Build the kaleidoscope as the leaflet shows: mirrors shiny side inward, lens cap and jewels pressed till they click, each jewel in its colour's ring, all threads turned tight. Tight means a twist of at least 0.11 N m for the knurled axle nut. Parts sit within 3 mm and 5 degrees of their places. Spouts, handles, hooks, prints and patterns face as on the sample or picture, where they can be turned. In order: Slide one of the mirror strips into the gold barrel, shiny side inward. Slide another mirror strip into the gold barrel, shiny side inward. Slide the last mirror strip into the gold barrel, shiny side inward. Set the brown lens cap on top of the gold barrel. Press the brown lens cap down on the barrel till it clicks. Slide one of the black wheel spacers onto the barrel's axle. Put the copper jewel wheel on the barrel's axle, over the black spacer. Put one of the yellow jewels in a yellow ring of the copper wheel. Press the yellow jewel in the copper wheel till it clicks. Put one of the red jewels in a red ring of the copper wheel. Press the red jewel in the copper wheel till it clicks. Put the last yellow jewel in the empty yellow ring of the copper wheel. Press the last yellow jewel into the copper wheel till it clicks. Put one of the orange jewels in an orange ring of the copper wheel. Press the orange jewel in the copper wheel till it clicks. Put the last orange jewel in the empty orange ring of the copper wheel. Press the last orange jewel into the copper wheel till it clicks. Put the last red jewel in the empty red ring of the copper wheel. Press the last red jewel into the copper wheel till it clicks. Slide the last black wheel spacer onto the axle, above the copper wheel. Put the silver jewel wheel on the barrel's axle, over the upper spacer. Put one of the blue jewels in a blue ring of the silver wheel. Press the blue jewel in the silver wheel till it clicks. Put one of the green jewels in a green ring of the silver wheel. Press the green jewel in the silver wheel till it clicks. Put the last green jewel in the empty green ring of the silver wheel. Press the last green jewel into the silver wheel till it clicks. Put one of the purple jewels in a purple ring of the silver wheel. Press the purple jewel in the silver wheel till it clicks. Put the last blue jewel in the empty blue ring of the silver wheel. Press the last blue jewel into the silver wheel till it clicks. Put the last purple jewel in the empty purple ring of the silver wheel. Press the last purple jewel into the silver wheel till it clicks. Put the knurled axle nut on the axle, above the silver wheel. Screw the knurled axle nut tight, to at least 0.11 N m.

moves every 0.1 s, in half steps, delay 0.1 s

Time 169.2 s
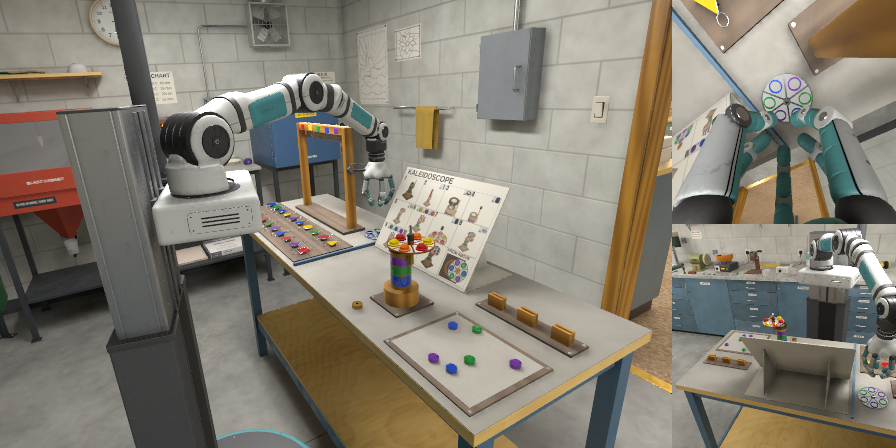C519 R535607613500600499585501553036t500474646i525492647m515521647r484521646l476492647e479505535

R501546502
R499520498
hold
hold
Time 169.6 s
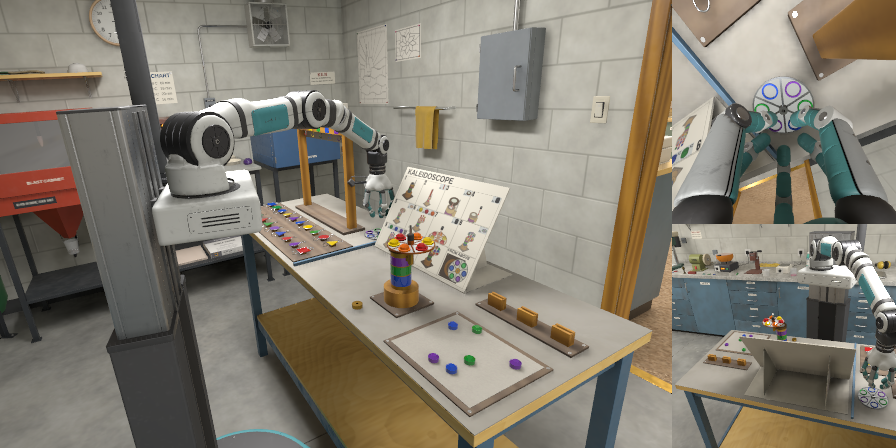C519 R535616614500600499583501555036t500474646i525492647m515521647r484521646l476492647e480516537

hold
hold
hold
R497496497
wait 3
R498506494502500499500t500502500i497501500m498498500r502498500l503501500
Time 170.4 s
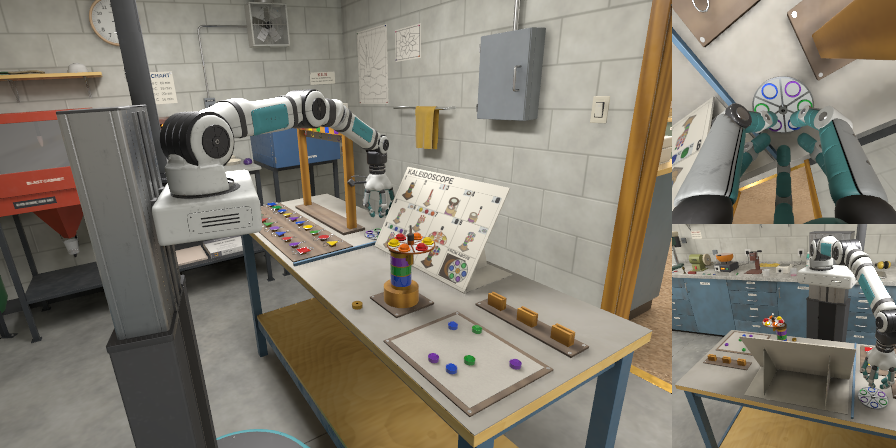C519 R535616614500600500583500555036t500474646i525492647m515521647r484521646l476492647e480516536

R498520494t500501500i499500500m499499500r501500500l501501500
R498540494t500503499i494502498m496495498r503496498l506502498
R501556496501500497500t500500501i498501500m499499500r500499500l502501500
R500560494t500501500i499500500l501500500
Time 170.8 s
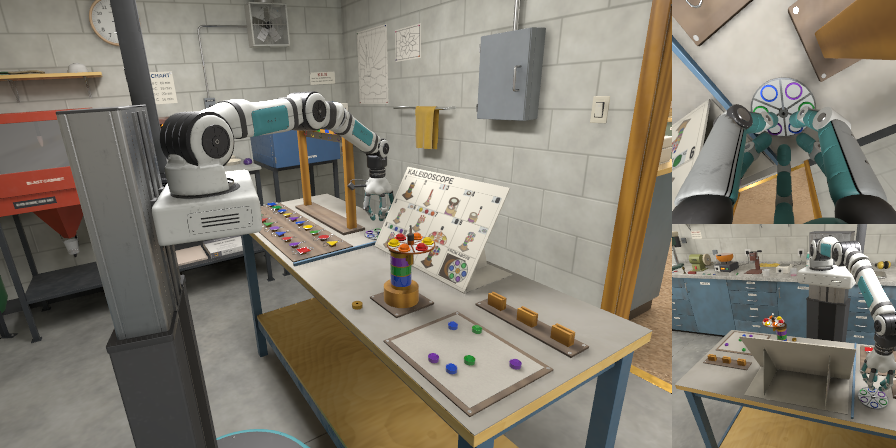C519 R535621614500600500583500555032t500475646i523493646m514519646r486520646l478493647e480518537

R498550494t500502499i497501498m498497498r502498499l504501498
R497534497t500501500i499500500m500500501r500500501l500500501
R497520497i499500500m500499500r501500500l501500500
R499508496t500503499i496501498m498497498r503497498l504501498
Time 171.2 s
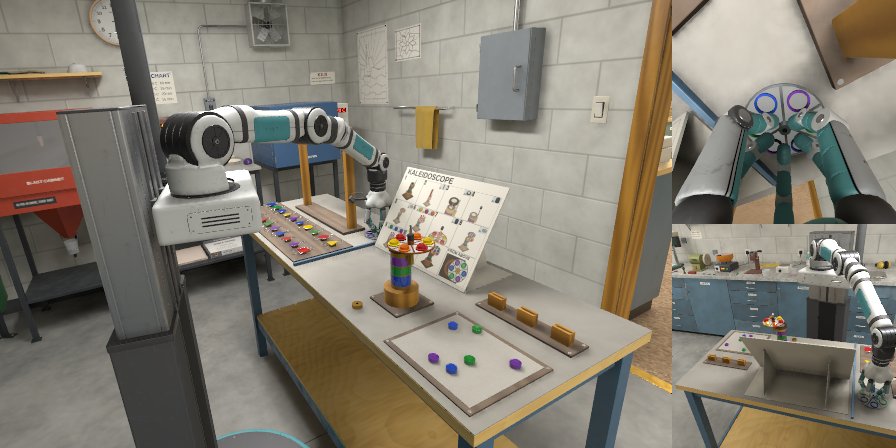C519 R535632613501600500583499555028t500477646i520494645m512517645r487518646l481494646e480527537

R499502496t500500501i501500501m500501500r501500500l499500500
Rt500501500i499500500m499499500r501499500l501500500
Rt500502499i498501499m498497499r501498499l503501499
Rt500503498i496502498r502496498l505502498
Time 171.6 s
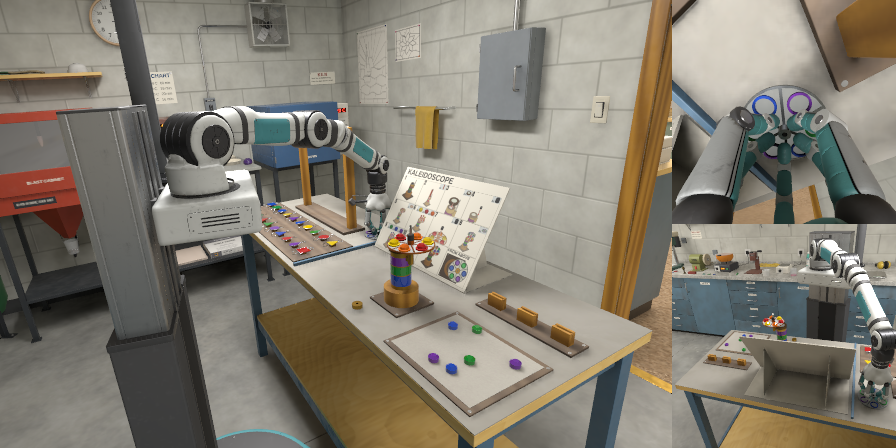C519 R535634613501600501583499555027t500478646i519494646m512517646r488518646l481494646e480529537

Rt500503499i496502498m497496498r502496498l505502498
Rt500498502i503499502m502502502r498502502l497499502
Rt500501502i500500503m500500503r500501503l499500503
Rt500502501i500500502m500500502r500500502l500500502
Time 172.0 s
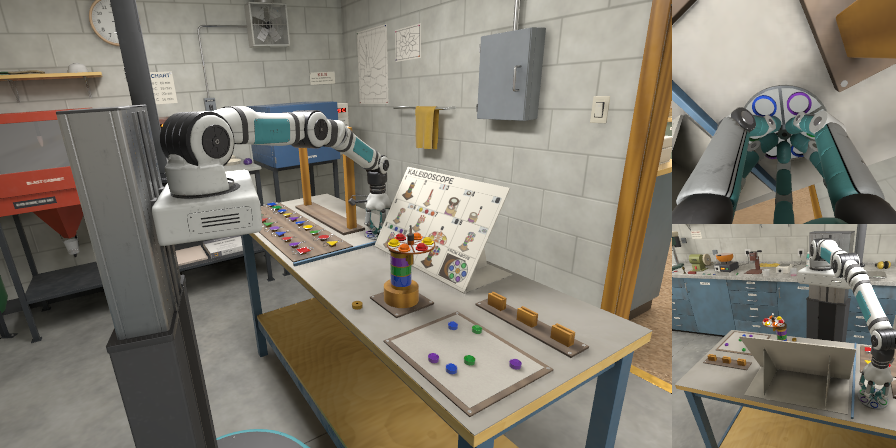C519 R535634613501600501583499555020t500480645i516495644m510513644r489514644l485495644e480529537

Rt500505500i497501501m498497501r502497501l504501501
Rt500505500i495501500m497496500r503496500l505502500
Rt500505500i495501500m497496500r503496500l505502500
Rt500505500i494502500m496495500r503495500l506502500
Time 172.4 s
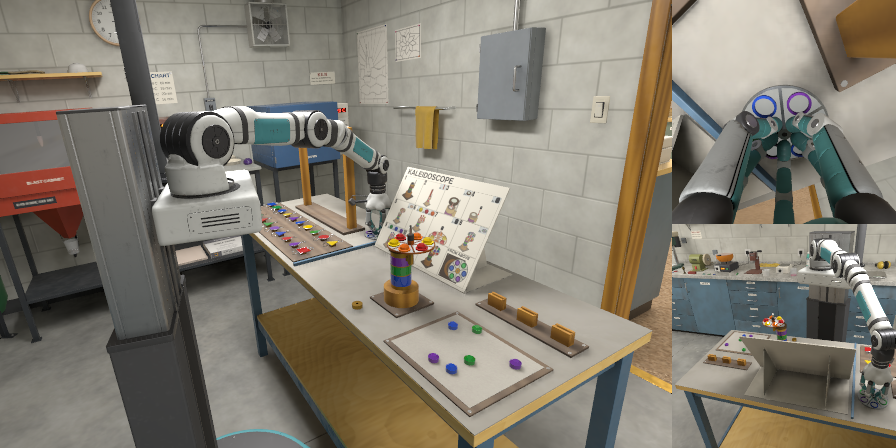C519 R535634613501600501583499555017t500484647i516495647m509513647r490514647l486496647e480529537

Rt500500499i499500499m499499499r503495500l501500499
Rr502497500
Rt500505498i493502496m496493496r503496497l508502496
Rt500507497i490503495m494492495r504495495l510503495
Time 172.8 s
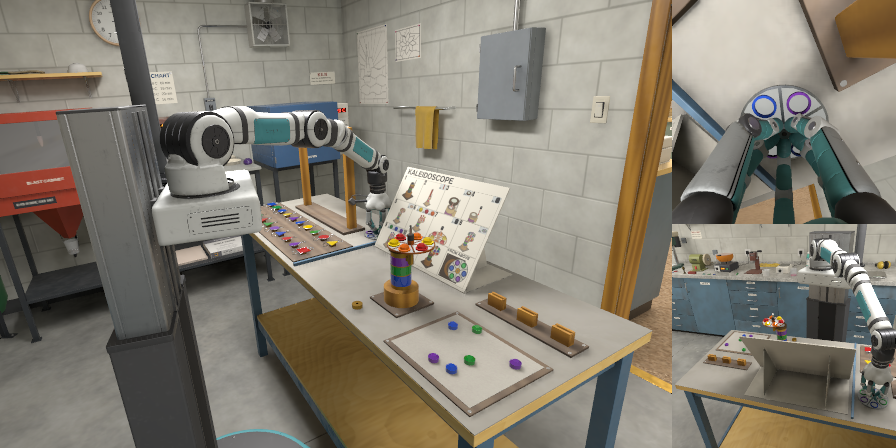C519 R535634613501600501583499555013t500484647i515495648m508512648r492511648l487496648e480529537

Rt500507498m495493496
R497498497i491503496m495493496l508503496
hold
Rm496492496
R499500496
hold
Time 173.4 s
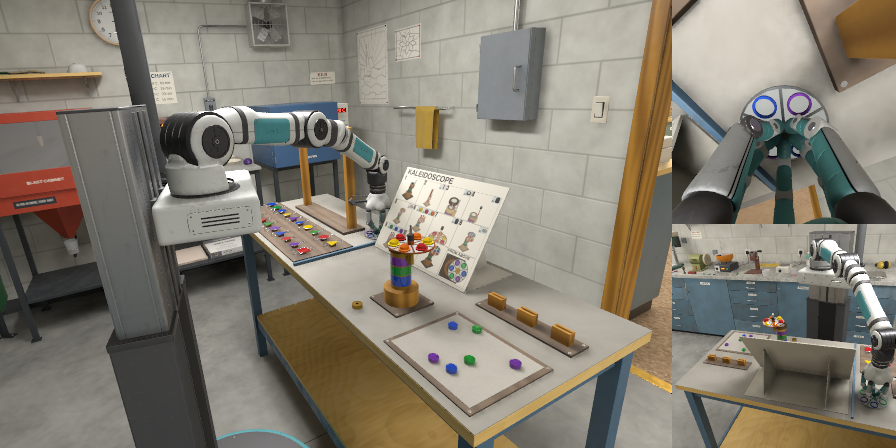C519 R535634613501600501583499555011t500486647i513496647m508511648r492511647l488496648e480529537

hold
hold
R497486497
R497474497
R499464498
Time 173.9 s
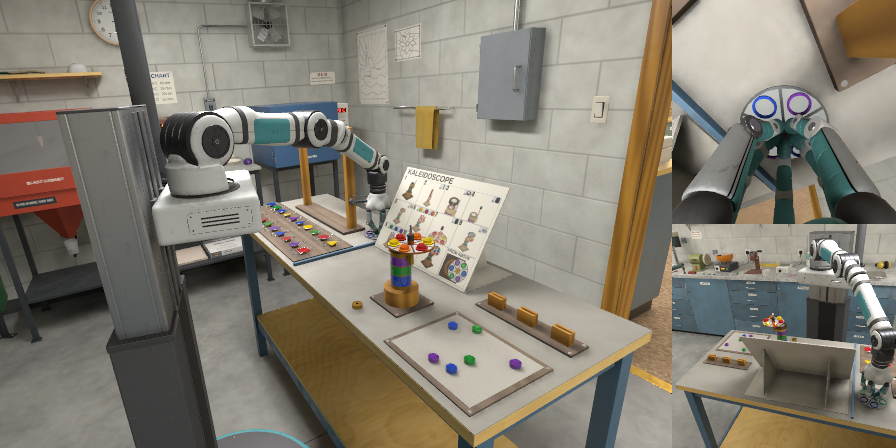C519 R535632613501600501583499555011t500486647i514496648m508511648r492511647l488496648e480527537

R499466496
R499476496
hold
hold
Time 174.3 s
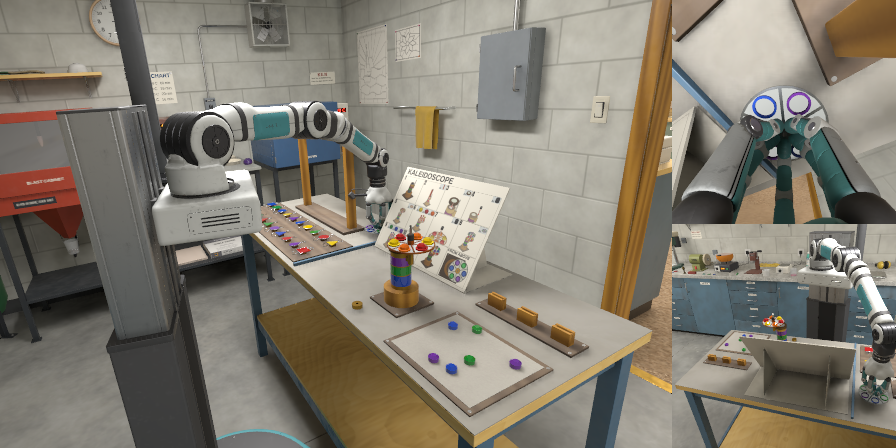C519 R535627613501600501583499555011t500486647i514496648m508511648r492511647l488496648e480523537

R497498497
R497494497
R497480497500496500500
R499462496500492500500
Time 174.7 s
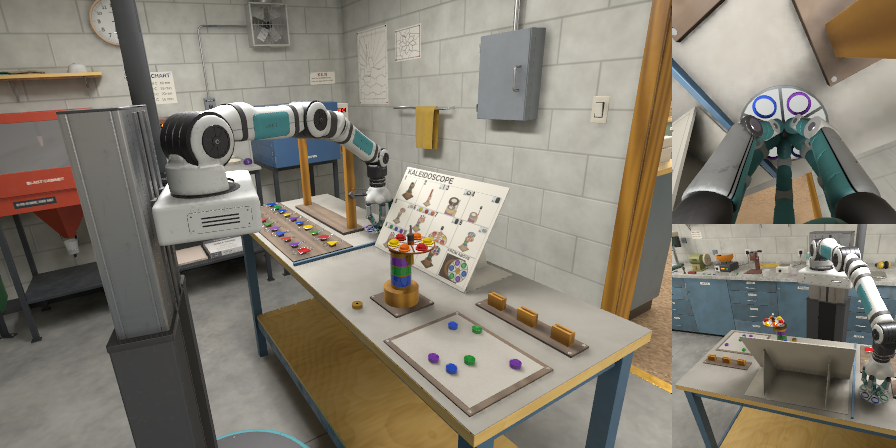C519 R535627613501600501583499555011t500486647i514496648m508511648r492511647l488496648e480522537

R499434496500484500500
R499406496500478500500r503494497
R498390494500474500500
R496388489498472501500
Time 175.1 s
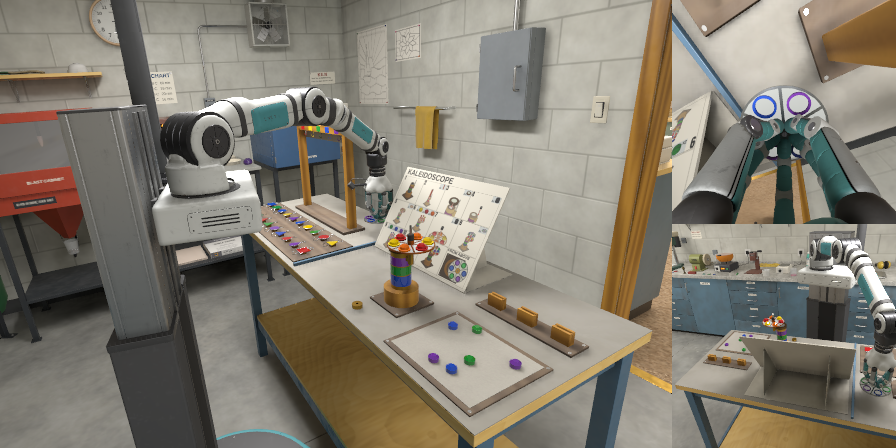C519 R535615613501600501577499564011t500486647i514496648m508511648r492511647l488496648e480512536

R492392475498468501500
R489396459500466500500
R486408437500464500500
R483424419498464501500
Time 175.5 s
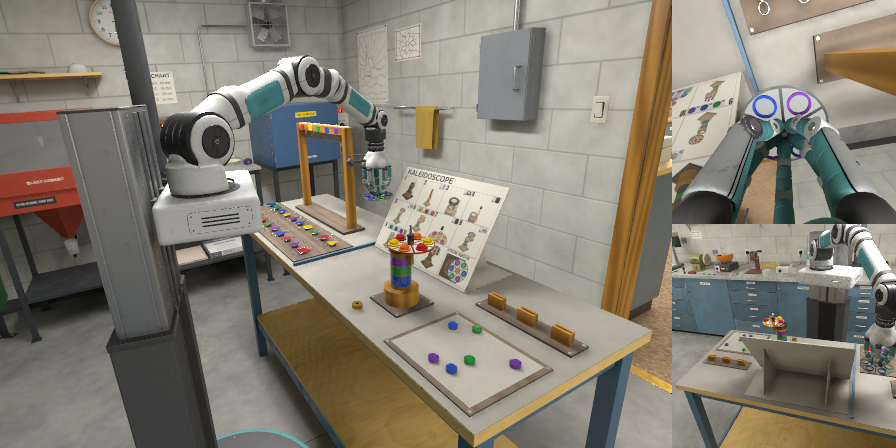C519 R534592609501600501560499580011t500486647i513496648m508511648r492511647l488496648e477492531

R478446406499466503500
R476464398499468503500
R476478392498470501500
R475484390498472501500
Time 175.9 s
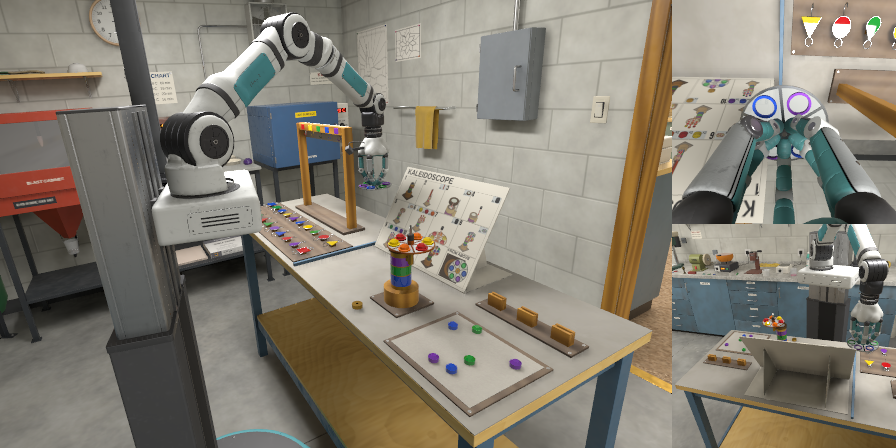C519 R530580590500600501537499593011t500486647i513496648m508511648r492511647l488496648e473470519

R479486389498474501500
R484486390498472501500
R490488390498472501500
R498488389498472501500
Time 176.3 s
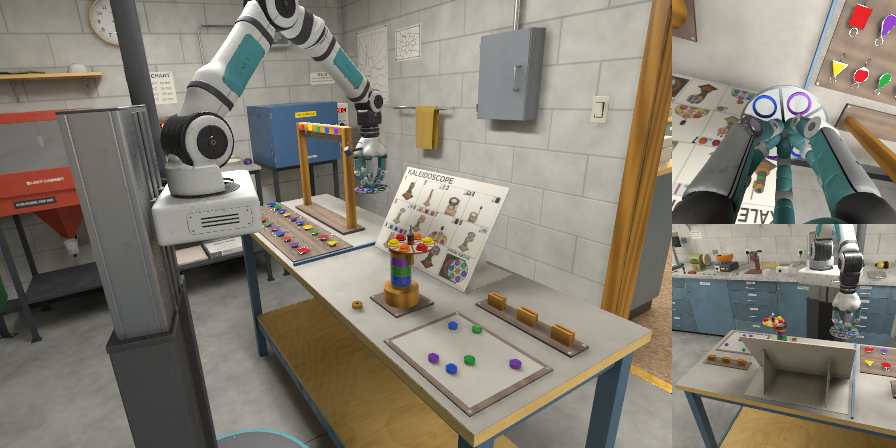C519 R526577563500600500514500599011t500486647i513496648m508511648r492511647l488496648e466454502

R507486389498472501500t500506497m497491496l508503496
R511486389498472501500
R517488390499472503500
R524488392499472503500
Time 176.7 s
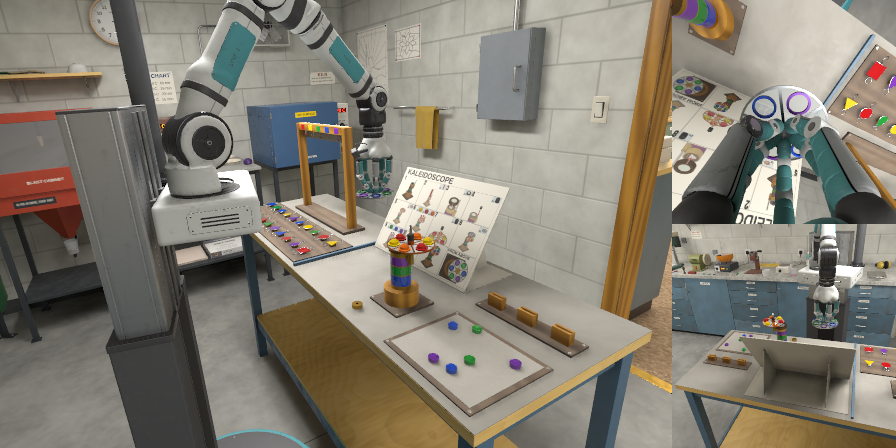C519 R527575543500600500496500600011t500486647i514496648m508511648r492511647l488496648e464449493

R531488394498472501500
R534488395498472501500
R536486396500472500500
R536486396500472500500
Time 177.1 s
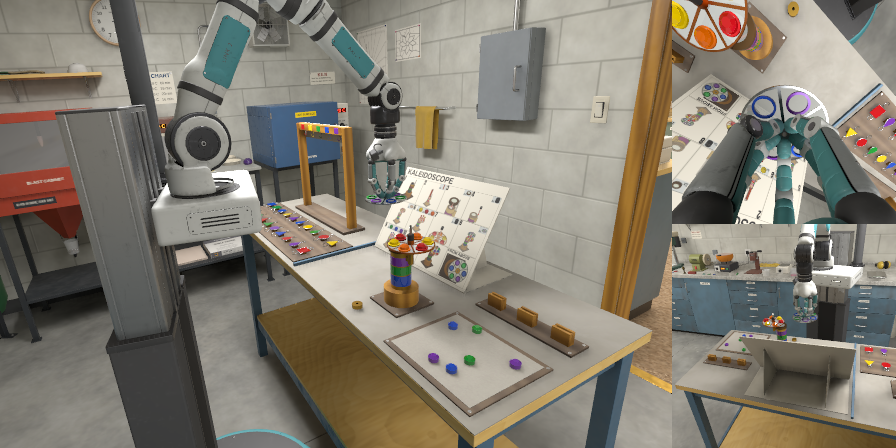C519 R534573520499600499475500597011t500486647i514495648m508511648r492511647l488496648e464446483

R535488399497474499500
R533488406497476499500
R524490429500480500500
R515494455500488500500
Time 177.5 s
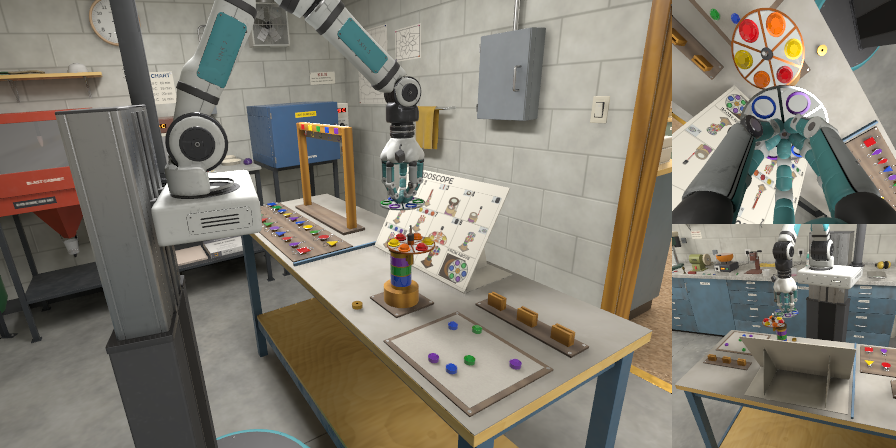C519 R541571499499600499457500590011t500486647i514495648m508511648r492511647l488496648e465445476

R506496479m495491495r502494497l508502496
hold
hold
R497498499
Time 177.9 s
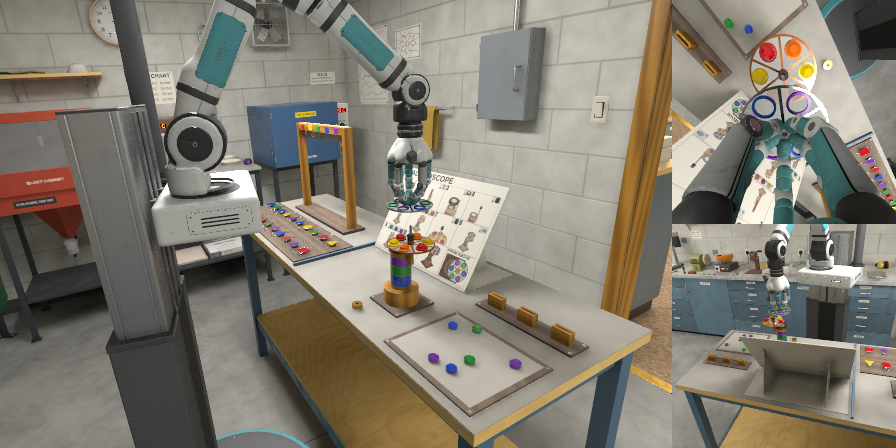C519 R544570493499600499452500588011t500486647i513495648m508511648r492511647l488496648e466445474

R499498496500498500500
hold
R497500490
R495504478
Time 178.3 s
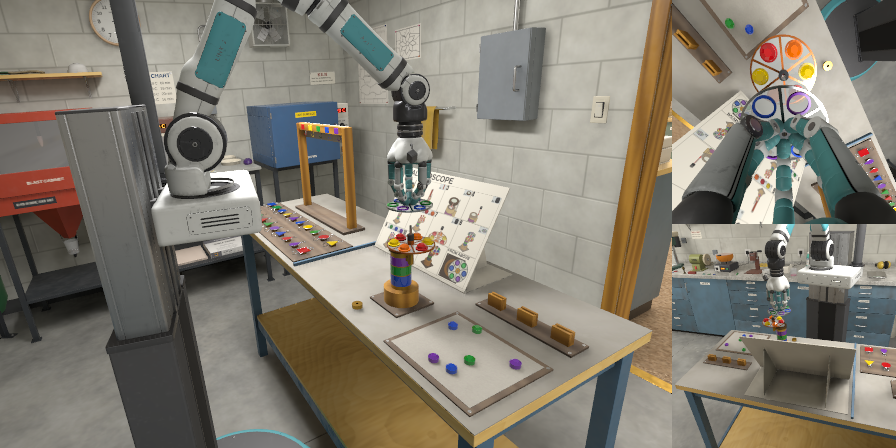C519 R544570493499600499451500587011t500486647i513495648m508511648r492511647l488496648e466445474

R495508458
R491512433
R491518432
R492524450
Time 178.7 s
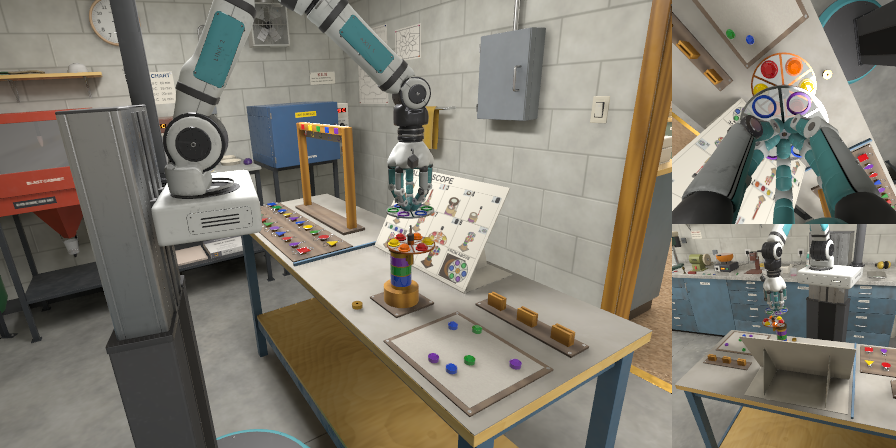C519 R543572485499600499451500587011t500486647i513495648m508511648r492511647l488496648e466445471

R496524474
R497520490
R497514499
R497514499
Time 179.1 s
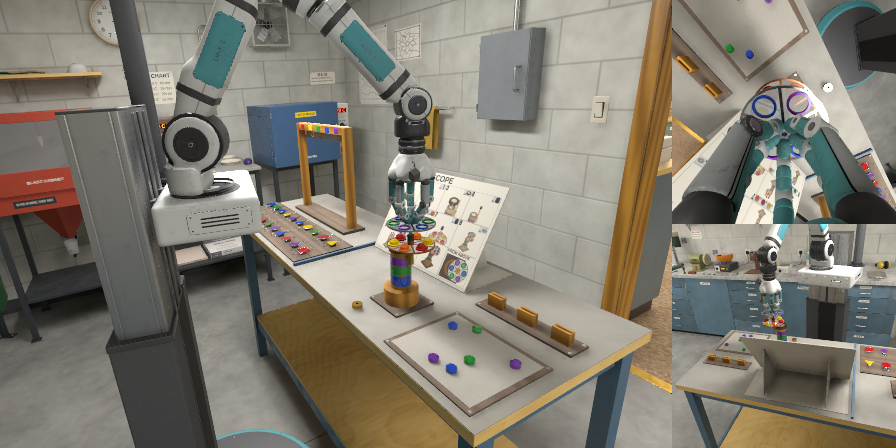C519 R542578478499600499451500587011t500486647i513495648m508511648r492511647l488496648e468446469

R499512498
R499510498r503495497
R497508499
hold
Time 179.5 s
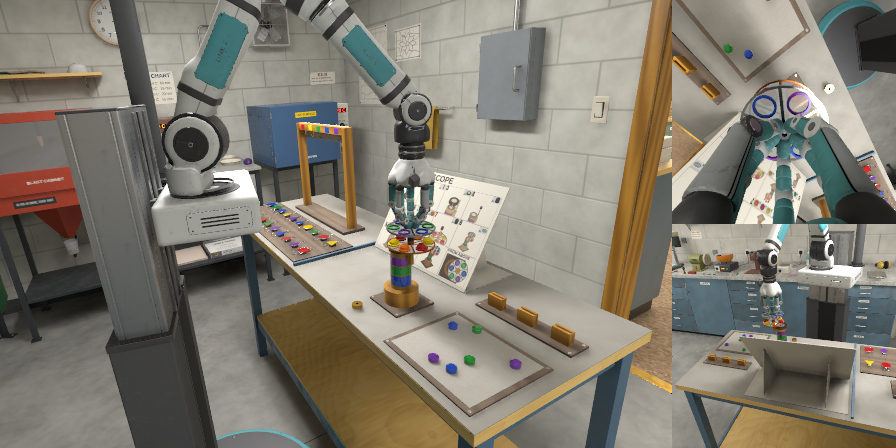C519 R542580478499600499451500587011t500486647i513495648m508511648r492511647l488496648e470447470

hold
R498502501491500499500
R497498505482500497500
R497500505487500498500
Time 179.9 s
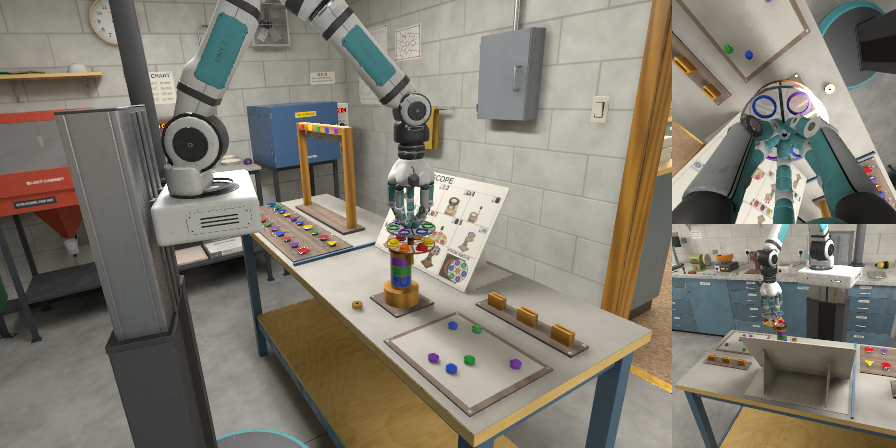C519 R542580478499600497451503587011t500486647i513495648m508511648r492511647l488496648e470447470

R498502501
R498502494509500501500
R499502492515500501500
R499502492513500500500
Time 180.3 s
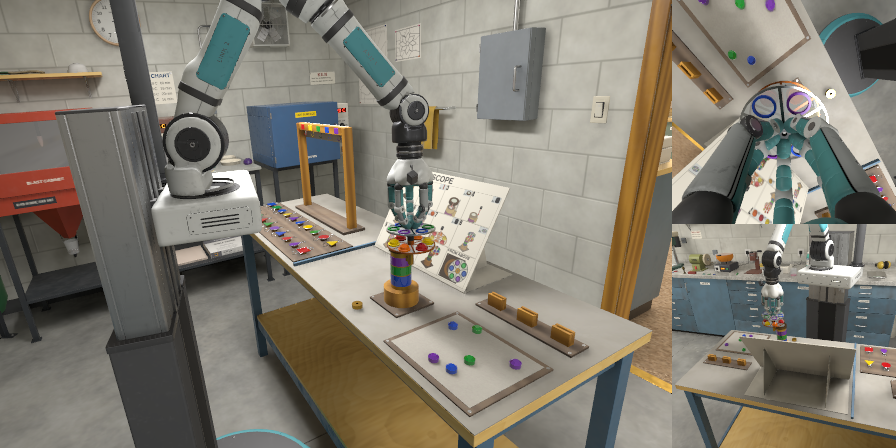C519 R542581478500600493451506587011t500486647i514495648m508511648r492511647l488496648e470447471

hold
hold
hold
R499506498t500503498i496501498m498495497r501498499l504501498
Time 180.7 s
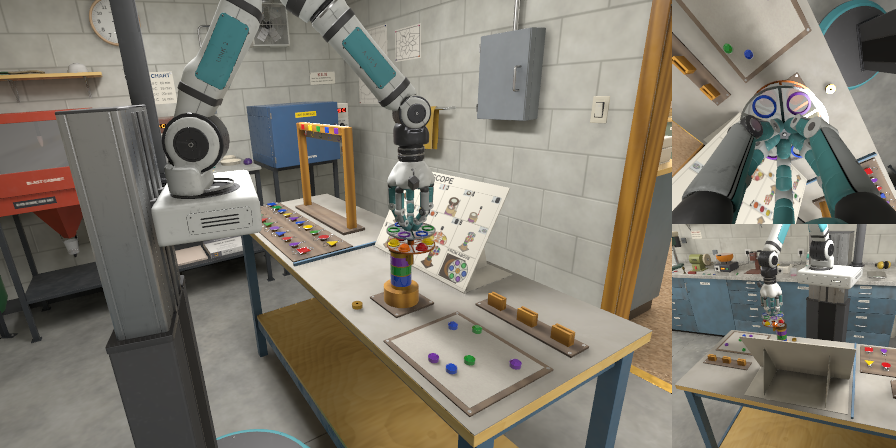C519 R542581478499600499451501587011t500486647i513495648m508511648r492511647l488496648e470447470

R499512498501500502500t500501500i499500500m500499500r500499500l501500500
R499510498t500499500i501500500m500501500r500501500l499500500
R497504497m500501500r499501500
R497500497t500499499i501500499m500500499l499500499
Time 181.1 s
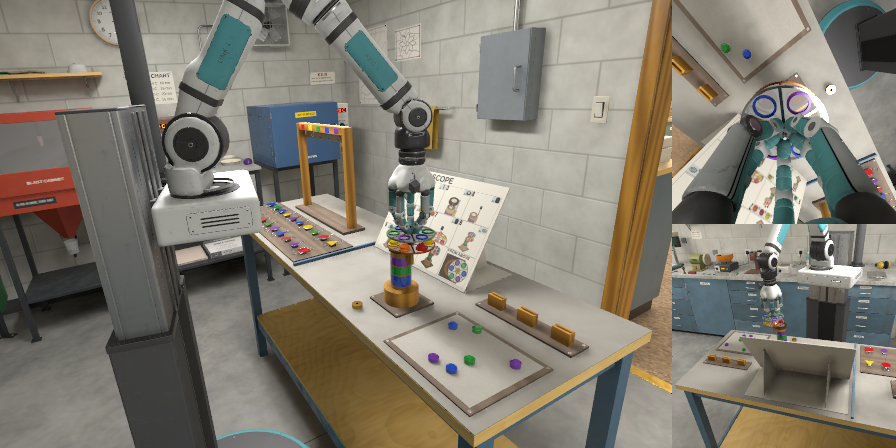C519 R542583478498600499451500587013t500485648i515495648m509512649r492511647l487496648e472448470

Rt500498500m501501500r499501500l499499500
Rt500495500i505498500m504504500r497504500l495498500
Ri504498500m505505499l493497500
Rm503503499l495498499
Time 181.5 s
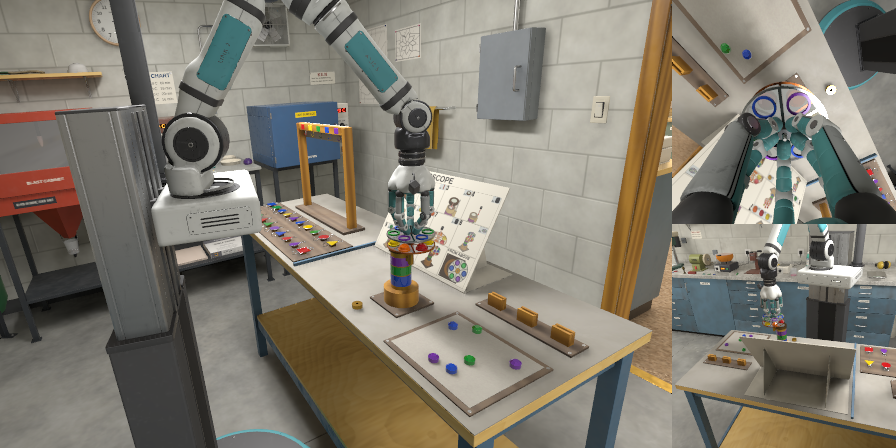C519 R542584478499600499451500587020t500481647i517495647m510515648r490514647l484495648e472448470

Rt500500499i501500499m501501499r499501500l498499499
R498500501l500500499
hold
Rm499499500
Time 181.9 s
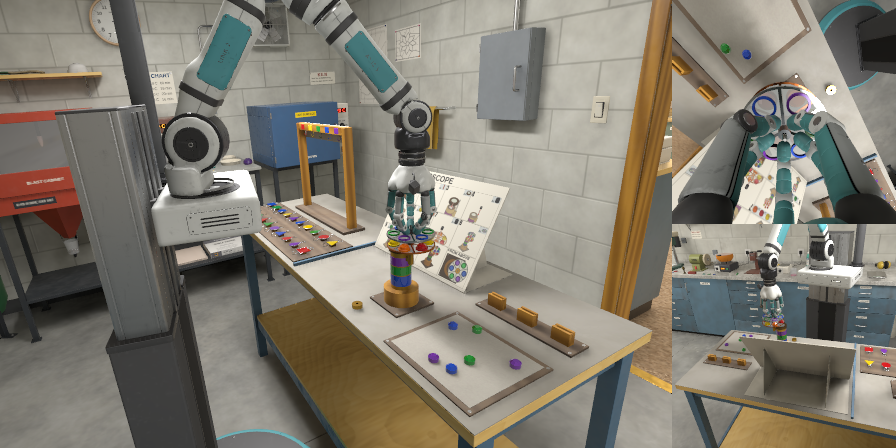C519 R542584478499600499451500587024t500481647i519494647m512516647r488516647l481494647e472448470

hold
hold
R497484499
R497466499t500498500i502499500m501502499r499502499l498500500
R500444494t500494500i505498500m503505499r497504499l495499500
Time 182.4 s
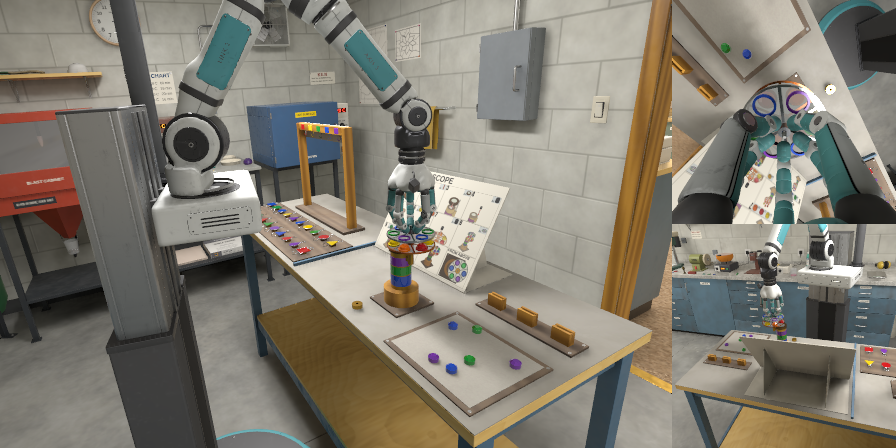C519 R542582478499600499451500587023t500481646i519494646m511516647r488516647l481494646e471448470

R505434488t500494500i506498500m504505500r496505500l494498500
R518450471500498500500
R533480452500496500500
R546512433m501501500
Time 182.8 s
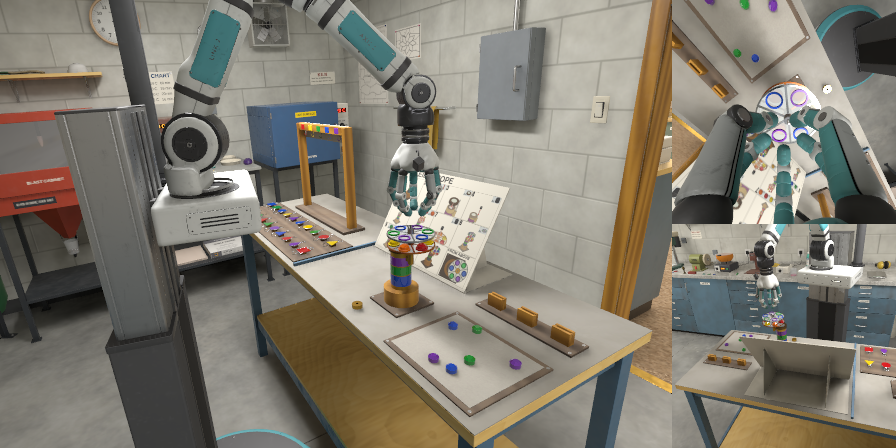C519 R545571474499600499450501587034t500475646i524492646m515520647r485520647l476492646e466445468

R552536425502498499500
R550554425501498497500
R544566434499496498500
R534580447499496498500
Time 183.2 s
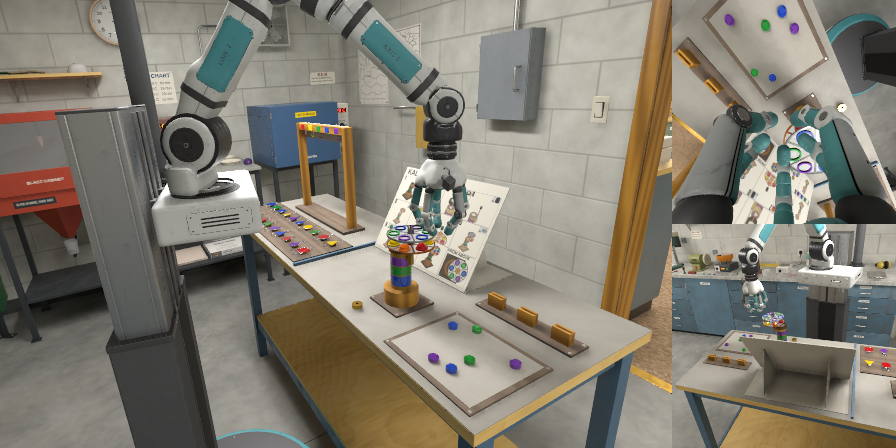C519 R557582457499600500448500586035t500474646i525492646m515521646r484521647l475492646e480453462

R524592463
R515600476499498498500
R506602487499496498500
R501600496
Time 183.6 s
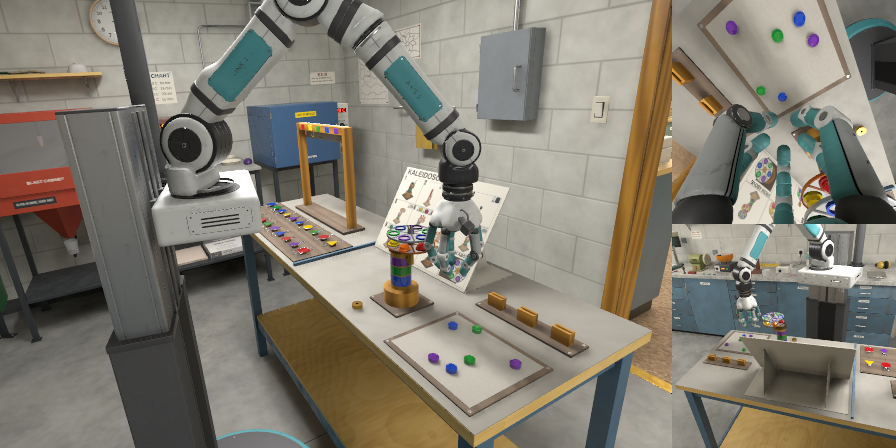C519 R561600451499600500447500585036t500474646i525492646m515521646r484521647l475492646e490462459

R497592499499498498500
R497568499
R497542499
R498518501
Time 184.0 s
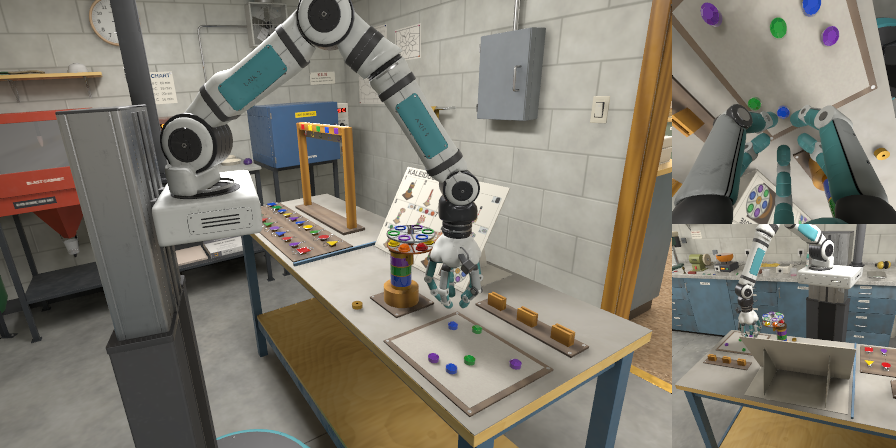C519 R561618451499600500445500584036t500474646i525492646m515521646r484521647l475492646e500473457

hold
hold
hold
hold
R498512501t500501500i499500500m499499500r501499500l501501500
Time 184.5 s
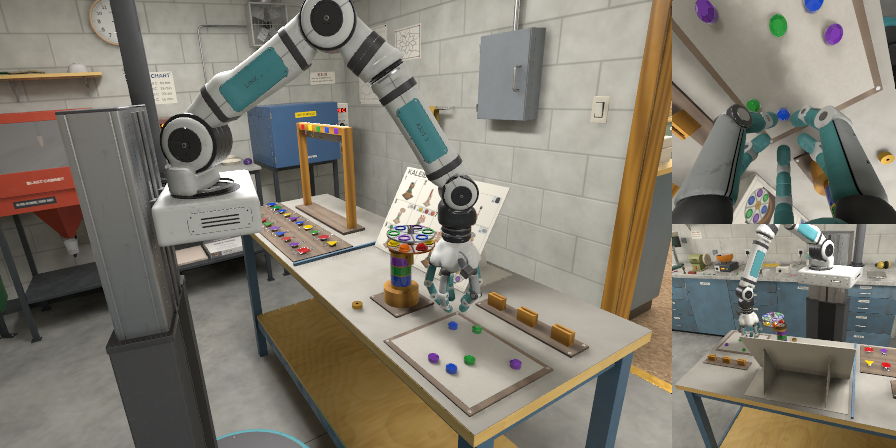C519 R561619451500600500445500584036t500474646i525492646m515521646r484521647l475492646e501475457

R499528503502502499500t500502499i496501498m497497498r503496498l504501498
R499548503t500501500i499500500m499499500r501499500l501500500
R501558502500502500500t500502500i497501499m498498499r502498499l503501499
R499550503t500504498i494502497m496495497r504495497l506502497
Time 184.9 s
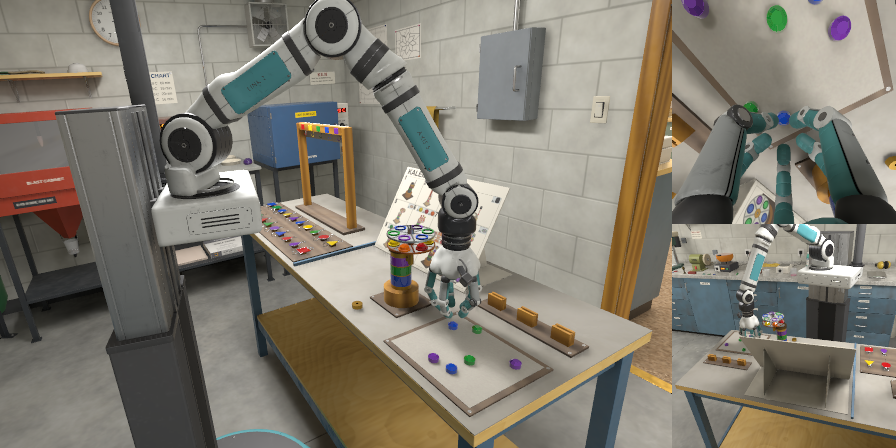C519 R561625452500600500446500584031t500476646i523492646m514519646r486518646l477492646e504479457

R498532501t500500501i500500501m500500501r500500501l500500501
R497514499t500502501i499501501m499499501r501498501l501501501
R497502499499498498500t500502501i500500502m500500502r501499502l500500502
R498498501t500504501i497501501m498497501r502497501l503501501
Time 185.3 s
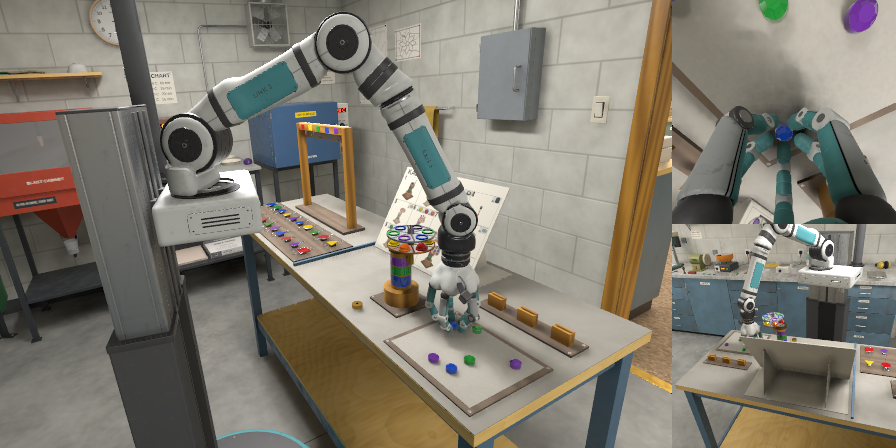C519 R561634452500600500447500585028t500477646i521493646m513518646r487517646l479493646e507485457

R498498501500498500500t500505500i496501500m498496500r503496500l504501500
Rt500505500i495501500m497496500r503496500l505501500
Rt500506500i495502500m497496500r504495500l505502500
Rt500501500i499500500m500500499r501499500l505502500
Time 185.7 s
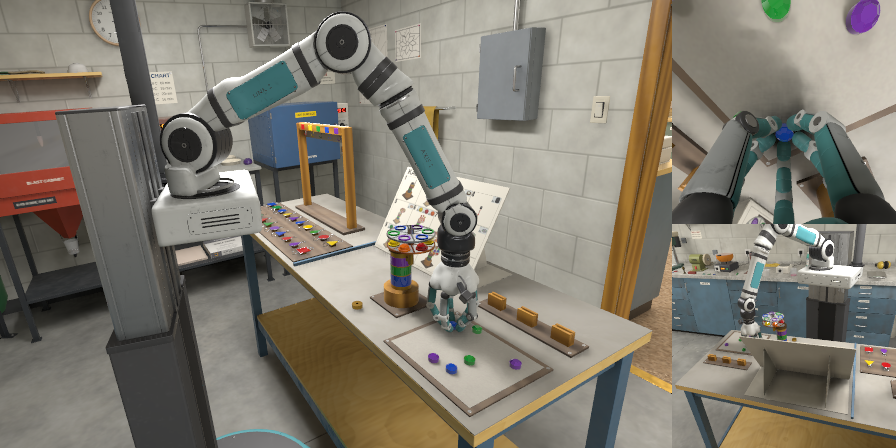C519 R561633452500600500445500584019t500483647i518494647m511515647r490514647l483494647e507484457

Rt500502499i498501499m499498499r502497499l501501500
R497498499t500506496i493502496m496494496r505493495l505502496
R497486499t500509495i488504494m492490494r507490493l509503494
R499470498t500511495i486504493m491488493r509488492l512504493
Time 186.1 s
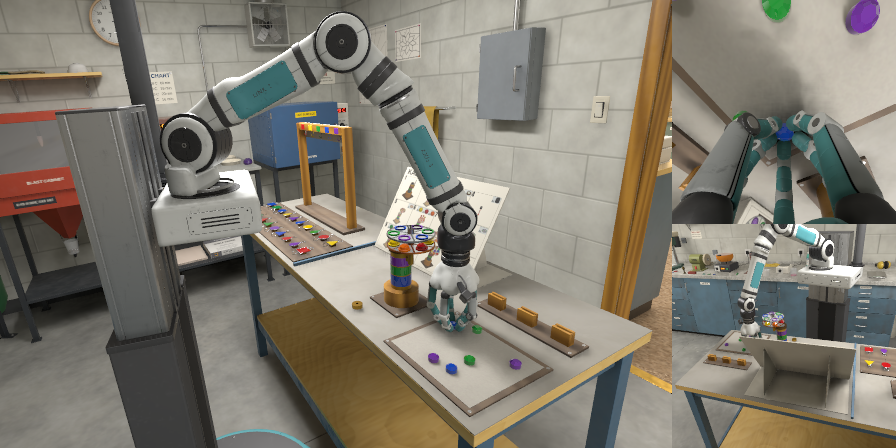C519 R561633452500600500445500584018t500483647i517494647m510514647r490513647l485495647e506484457

R500446500t500510495i487504493l511503494
R498428501500502500500
R498408501
R497398499500504500500m493489493
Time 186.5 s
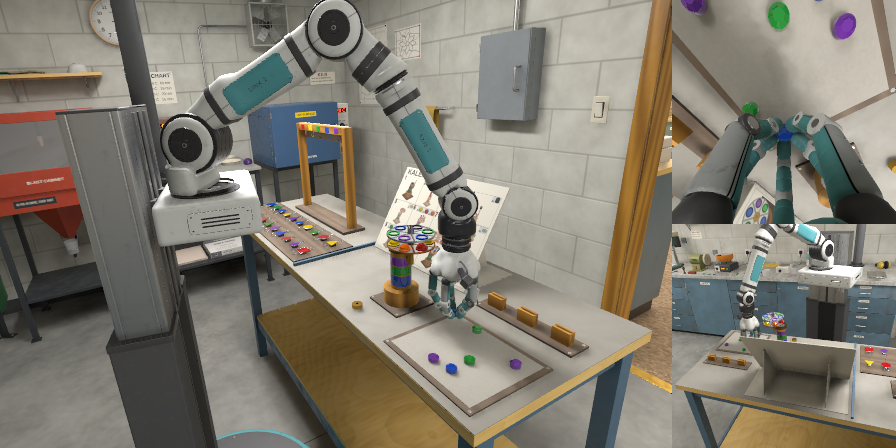C519 R561621452500600500446500584017t500484647i516495647m510514647r490513647l485495646e500473458

R498392501
R496392501501502502500
R492392509501504502500
R485394518
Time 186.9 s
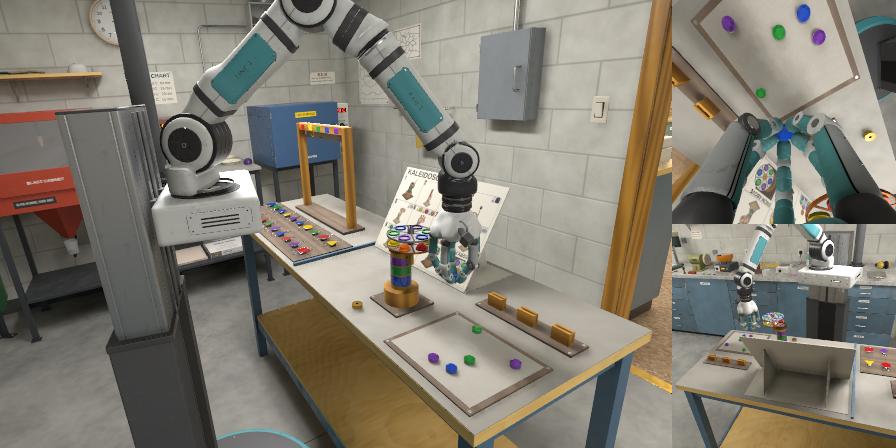C519 R561600452500600500448500585017t500484647i516495647m510514647r490513647l485495646e492463459

R475400533500504500500
R466408544500504500500
R459420555
R454434561501504502500
